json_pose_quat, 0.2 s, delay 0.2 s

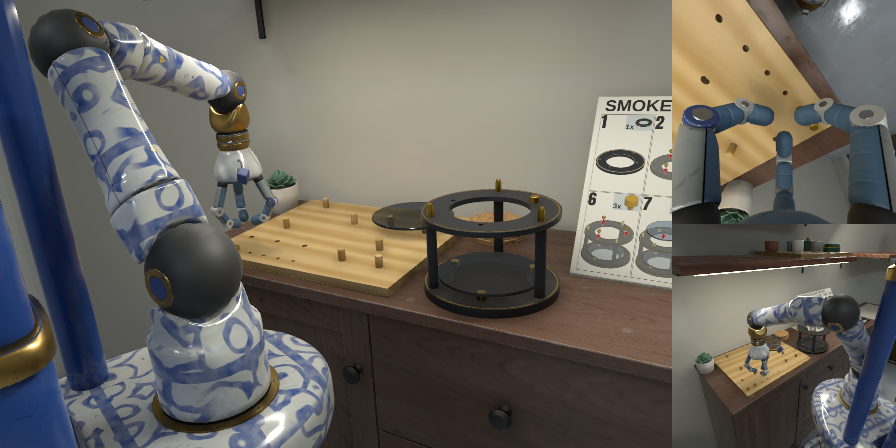R 301 358 76, 0 0 -100, -64 76 0, 23, tips 0 -20 132, 17 10 133, -17 10 132. Base. Camera -160 -634 431, 53 78 -33, 81 -58 -9
{"arm": {"position": [0.301, 0.358, 0.076], "rotation": [0.001, 0.343, -0.939, 0.002], "gripper": 0.023, "thumb": [0.000, -0.020, 0.132], "index": [0.017, 0.010, 0.133], "middle": [-0.017, 0.010, 0.132]}, "base": [0.000, 0.000, 0.000]}

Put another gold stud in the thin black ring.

{"arm": {"position": [0.285, 0.388, 0.041], "rotation": [0.000, 0.343, -0.939, -0.002], "thumb": [0.000, -0.021, 0.132], "middle": [-0.018, 0.010, 0.132]}}
